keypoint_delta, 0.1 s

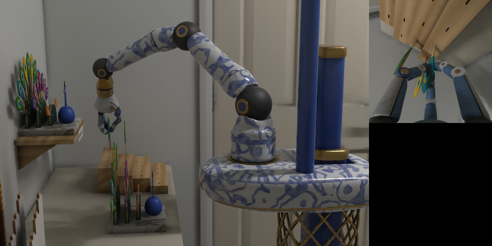R -291 429 1991, -2 93 35, -100 1 -7, 7, tips 0 -11 147, 12 7 147, -9 6 148. Base. Camera 1394, 0 20 98, 100 1 0

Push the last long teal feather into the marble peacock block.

R501488500492500499507500500t500521488i476486483m521488483 B500500500
